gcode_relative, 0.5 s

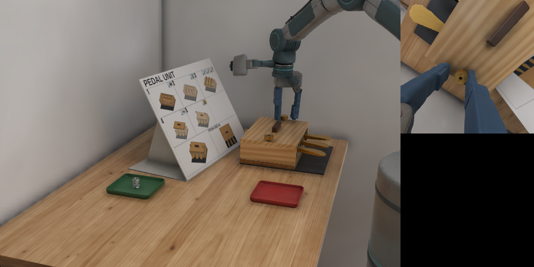R 521 515 93, 0 0 -100, -44 90 0, 36. Base. Camera -1160 123 561, 89 35 -30, 38 -93 2

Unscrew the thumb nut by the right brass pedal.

G91 G1 X0.3 Y-0.1 Z0.1 A-0.1 B0.1 C0.3 S21.4
